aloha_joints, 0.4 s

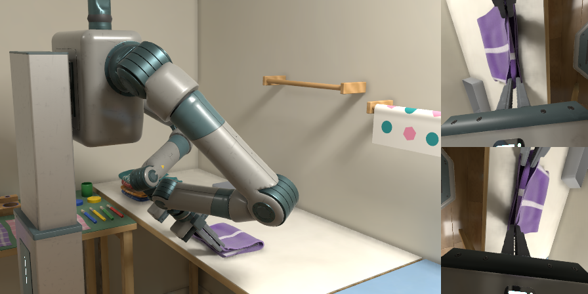R joints 39 34 -117 133 -18 -102 19, 349 -142 34, 67 0 -74, 74 0 67, 3. L joints 63 -2 -141 125 15 -109 59, 356 25 38, 66 0 -75, -75 0 -66, 10. Torso joints 818. Base. Camera -433 -1321 631, 54 82 -20, 83 -55 1
[1.102, -0.033, -2.465, 2.186, 0.267, -1.896, 1.022, 0.08, 0.677, 0.596, -2.041, 2.321, -0.322, -1.787, 0.335, 0.03, 0.818, 0.000, 0.000, 0.000]

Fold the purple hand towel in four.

[1.094, -0.036, -2.467, 2.196, 0.260, -1.918, 1.028, 0.20, 0.670, 0.592, -2.045, 2.326, -0.332, -1.801, 0.332, 0.11, 0.818, 0.000, 0.000, 0.000]
